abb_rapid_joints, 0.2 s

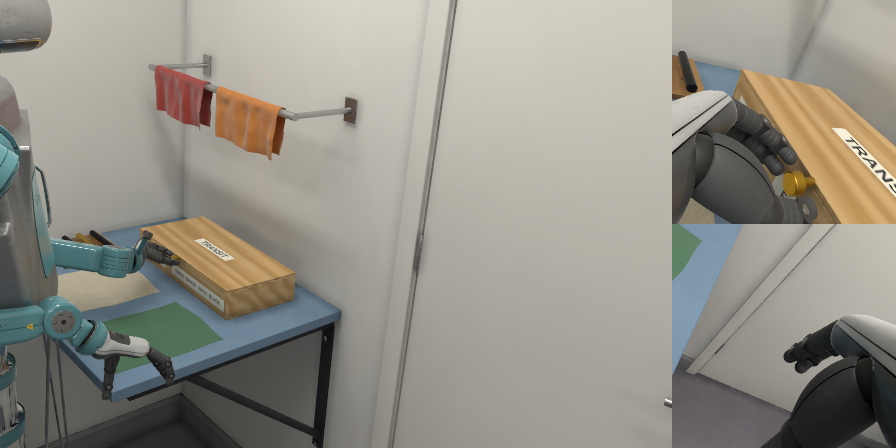R joints -35 1 -13 124 -20 -41 18, 279 -166 852, 17 0 -99, 99 0 17, 96, tips 15 -12 123, 21 106 124, 4 106 125. L joints -6 6 -13 91 -69 -63 165, 441 340 882, 89 18 -42, 20 -98 0, 33, tips 15 -23 124, 21 -71 125, 4 -71 125. Torso joints 425. Base. Camera 105 -1379 1675, 39 85 -36, 92 -39 9
T_ROB_R: MoveAbsJ [-35.5,1.2,-13.3,124.5,-20.1,-41.2,17.6], vmax, fine, tool0;
T_ROB_R: g_MoveTo 96.0;
T_ROB_R: Set_thumb [15.0,-12.0,123.1];
T_ROB_R: Set_index [21.2,105.6,124.3];
T_ROB_R: Set_middle [4.0,106.3,125.3];
T_ROB_L: MoveAbsJ [-6.1,5.8,-13.5,90.8,-69.1,-63.2,165.0], vmax, fine, tool0;
T_ROB_L: g_MoveTo 33.1;
T_ROB_L: Set_thumb [15.4,-22.9,124.1];
T_ROB_L: Set_index [21.0,-70.8,125.2];
T_ROB_L: Set_middle [4.3,-71.4,125.1];
Set_torso [425.1];
Set_base [0.0,0.0,0.0];

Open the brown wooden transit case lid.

T_ROB_L: MoveAbsJ [-6.1,5.8,-13.5,90.9,-69.0,-63.2,165.0], vmax, fine, tool0;
T_ROB_L: g_MoveTo 33.0;
T_ROB_L: Set_thumb [15.5,-24.4,124.1];
T_ROB_L: Set_index [21.0,-69.0,125.2];
T_ROB_L: Set_middle [4.3,-69.0,125.1];
